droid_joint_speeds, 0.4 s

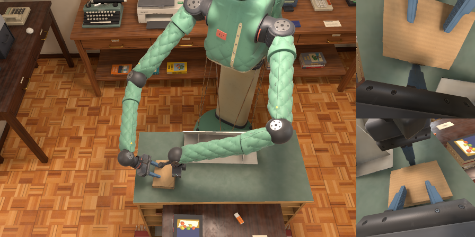R joints 52 21 -58 63 -78 83 -89, 862 -25 904, -35 68 -64, 89 45 0, 50. L joints 83 26 -112 87 -96 64 0, 815 69 889, 0 0 -100, -89 -46 0, 0. Torso joints 848. Base. Camera 1408 502 2451, -48 -33 -82, -53 85 -3

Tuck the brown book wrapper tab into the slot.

[0.00, 0.01, 0.00, 0.04, 0.00, -0.01, 0.03, 0.55, 0.02, 0.01, 0.01, 0.03, 0.00, 0.01, 0.01, 1.00, 0.000, 0.000, 0.000, 0.000]
